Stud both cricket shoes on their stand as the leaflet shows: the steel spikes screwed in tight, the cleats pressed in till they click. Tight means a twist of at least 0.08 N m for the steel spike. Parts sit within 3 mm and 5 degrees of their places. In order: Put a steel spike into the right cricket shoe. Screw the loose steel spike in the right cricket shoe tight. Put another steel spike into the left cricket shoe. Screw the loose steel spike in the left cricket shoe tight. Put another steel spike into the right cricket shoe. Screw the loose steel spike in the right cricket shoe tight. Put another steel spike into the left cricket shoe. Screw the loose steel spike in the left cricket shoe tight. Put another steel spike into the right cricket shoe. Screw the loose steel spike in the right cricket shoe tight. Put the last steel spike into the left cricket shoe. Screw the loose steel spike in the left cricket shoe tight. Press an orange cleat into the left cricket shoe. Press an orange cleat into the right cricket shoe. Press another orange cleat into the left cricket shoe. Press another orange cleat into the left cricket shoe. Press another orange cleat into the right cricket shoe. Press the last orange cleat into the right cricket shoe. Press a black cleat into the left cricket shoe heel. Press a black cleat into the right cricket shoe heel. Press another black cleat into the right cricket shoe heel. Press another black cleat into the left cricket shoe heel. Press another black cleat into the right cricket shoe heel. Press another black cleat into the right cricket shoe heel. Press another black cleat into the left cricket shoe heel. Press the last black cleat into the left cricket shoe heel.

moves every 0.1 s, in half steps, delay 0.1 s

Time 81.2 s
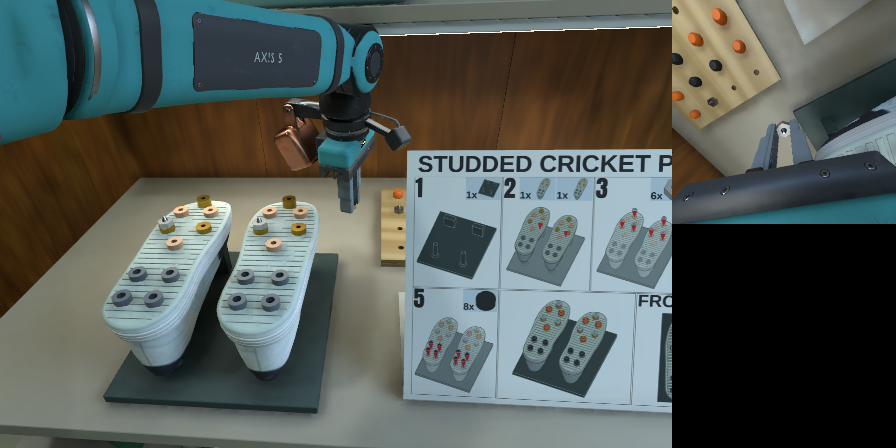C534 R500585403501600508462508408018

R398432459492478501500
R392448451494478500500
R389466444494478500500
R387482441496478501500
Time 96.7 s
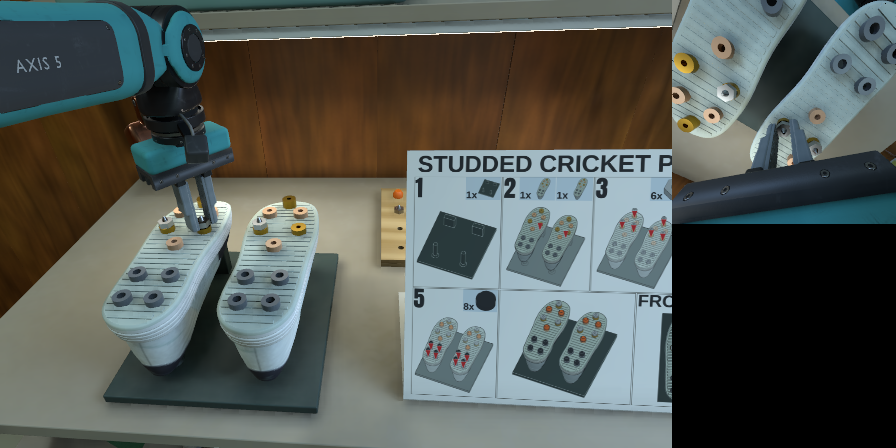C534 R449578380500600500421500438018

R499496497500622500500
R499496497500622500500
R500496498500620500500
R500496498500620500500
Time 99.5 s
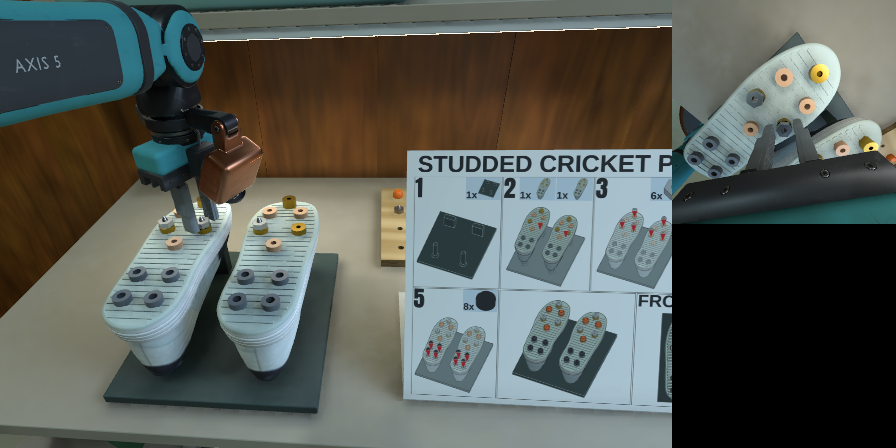C534 R449577380500600500544500590027

R499498498502380499500
R500498498502380500500
R500498498500378500500
R500498498500378500500
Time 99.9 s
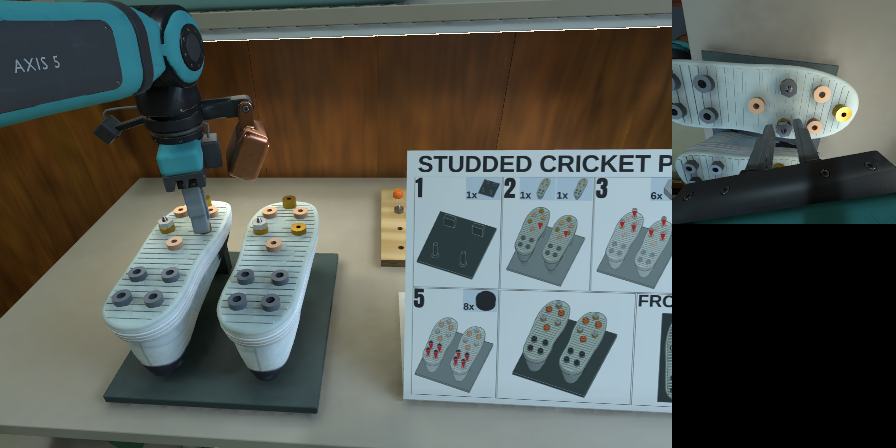C534 R449577380500600500466500594027

R501498498500378500500
R500498497502380501500
R499498498501380502500
R499498498500380500500
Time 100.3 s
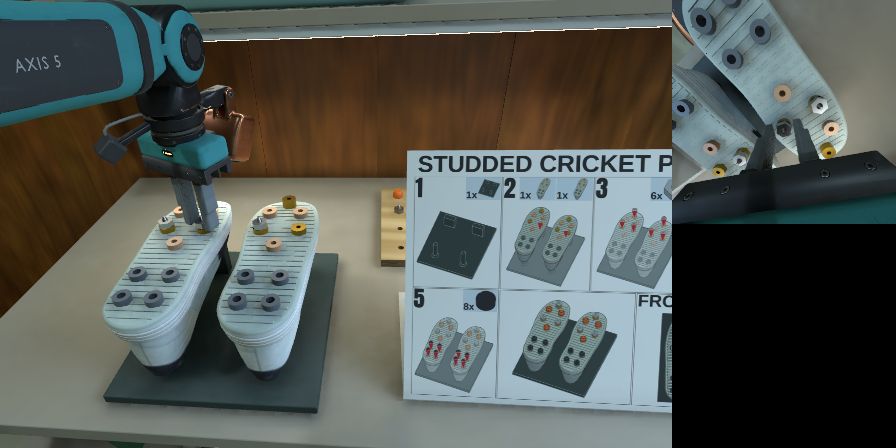C534 R449577380500600500409500541027

R499498498500378500500
R500498498500378500500
R500498498502380500500
R501498498502380501500
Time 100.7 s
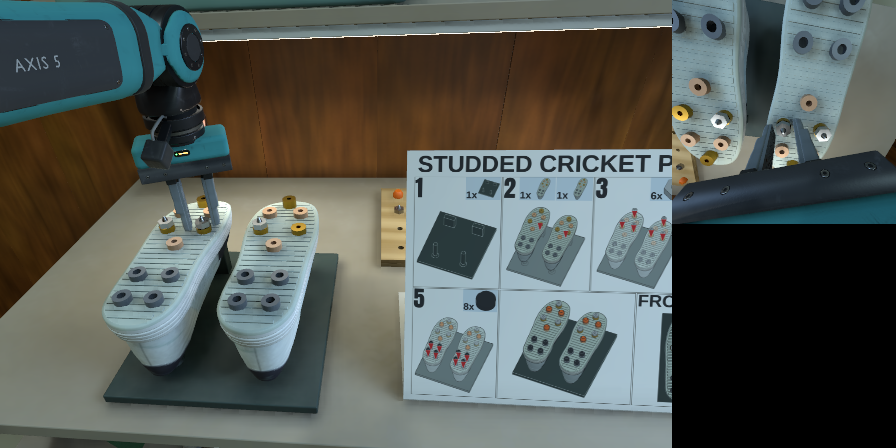C534 R449577380500600500407500462027

R501498498500380500500
R501498498500378500500
R500498497500378500500
R499498498500380500500
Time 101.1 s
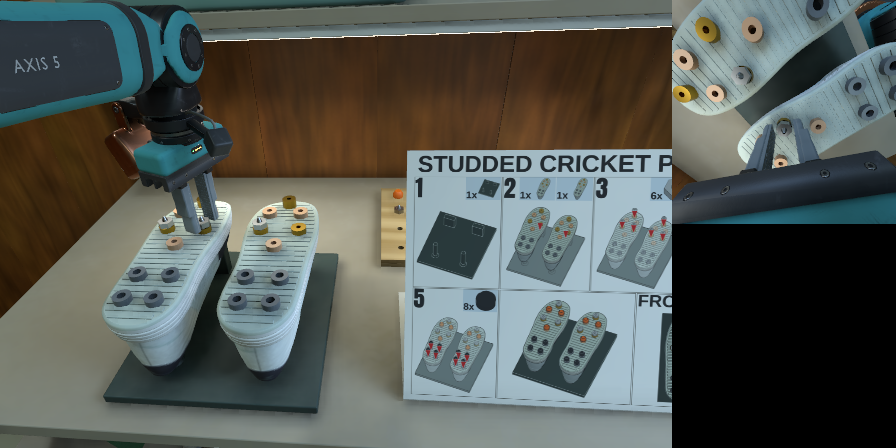C534 R449578380500600500463500407027

R499498498500380500500
R500498498498380500500
R500498498498386500500
R501498498500424500500
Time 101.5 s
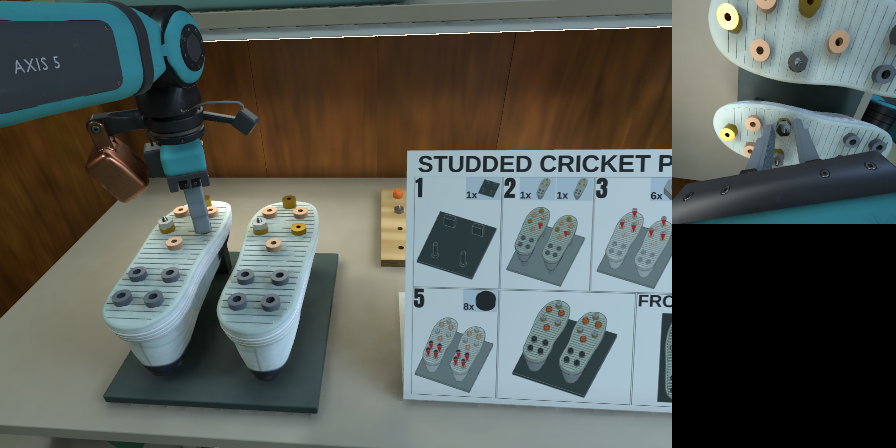C534 R449577380500600500541500409027

R501498498500466500500
hold
hold
R498498499
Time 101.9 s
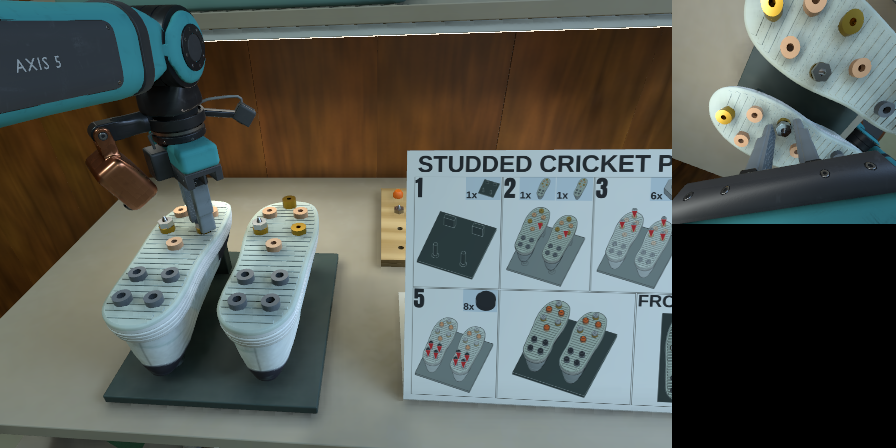C534 R449577380500600500562500421027

R498498499500522500486
R500498497500562500500
R501498498500598500500
R501498498500612500500
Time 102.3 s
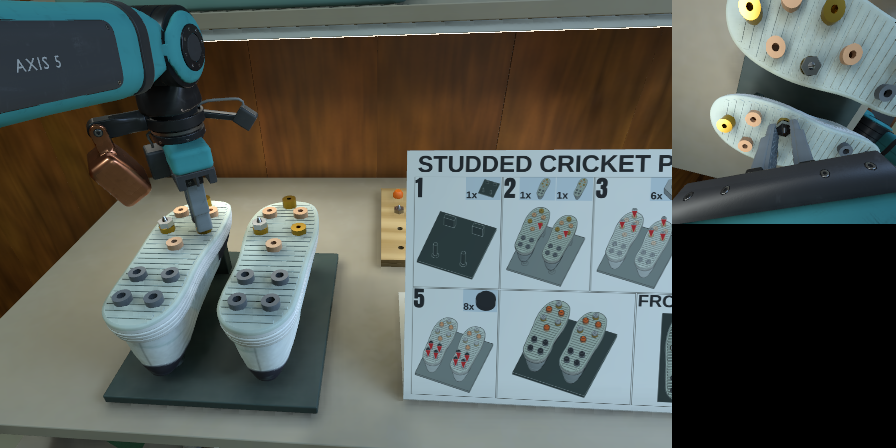C534 R449577380500600499540500408018

R501498498500614500493
R500498498502614500504
R500498498502616500500
R500498498500616500500
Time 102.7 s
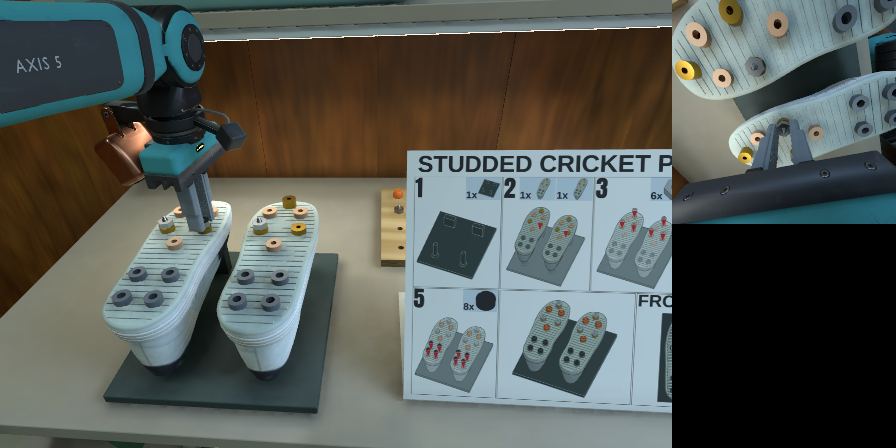C534 R449578380500600500466500406018

R499498498500614500500
R500498497500614500500
R500498497500614500500
R499498497500614500500
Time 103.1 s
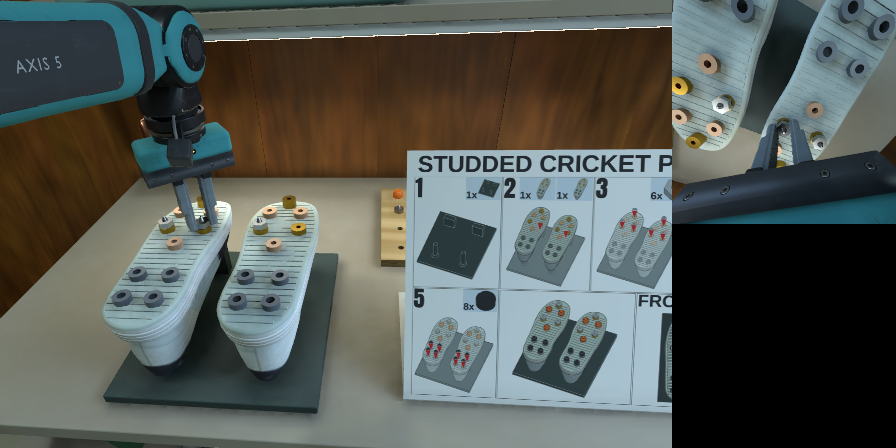C534 R449578380499600500410500456018

R499496497500614500500
R498496498500614500500
R500496498500614500500
R500496498500614500500
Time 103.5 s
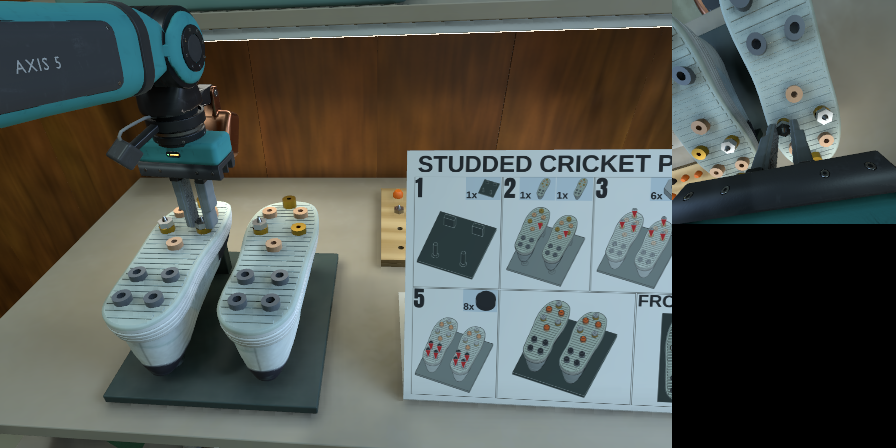C534 R449578380500600500402500520018

R499496498500612500500
R499496498500604500500
R499496499500594500500
R500496497500582500500
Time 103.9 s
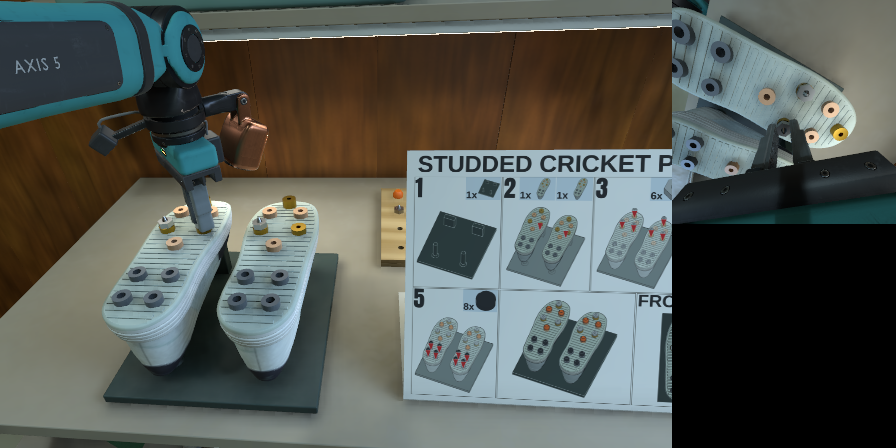C534 R449578380500600500448500585018

R499496497500570500500
R499496497500560500500
R499496498500546500500
R498496498500534502500
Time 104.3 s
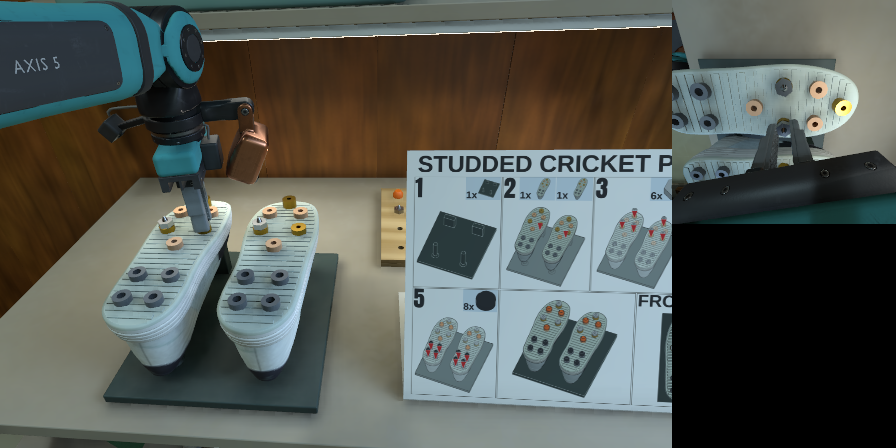C534 R450578380500600500490500600018

R498496498500520502500
R498496498500510500500
R498496498500504500500
hold
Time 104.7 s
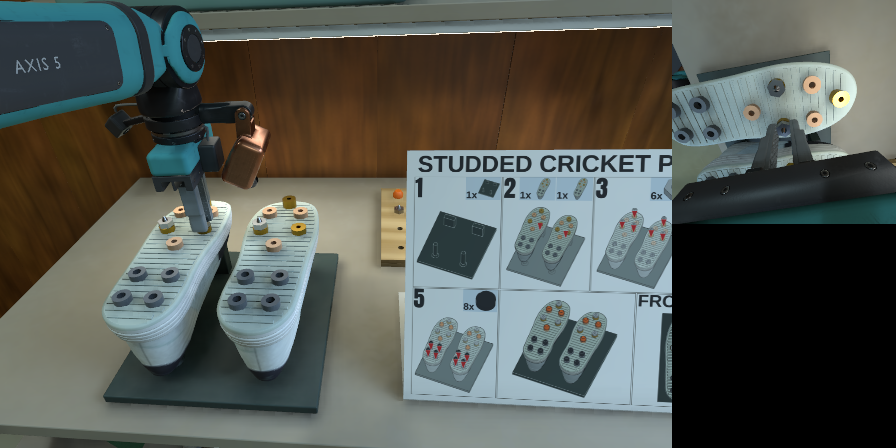C534 R449578380500600500503500600018

hold
R498496498500500500510
R498494498500500500509
hold
R500492498
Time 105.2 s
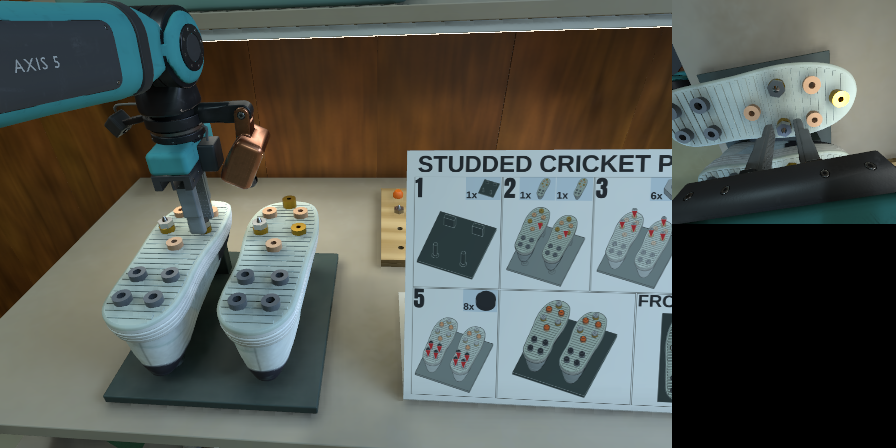C534 R449577380500600500503500600027

R500486498
R500478498500500500505
R500474498
R500476498500494500500
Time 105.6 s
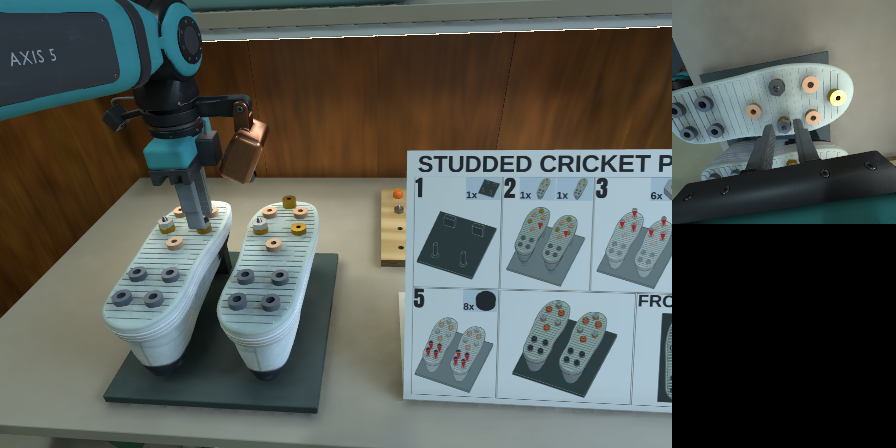C534 R449575380500600500503500600030

R500484498500464500500
R500492498500428500500
R500498498500406500500
R500500498500400500500
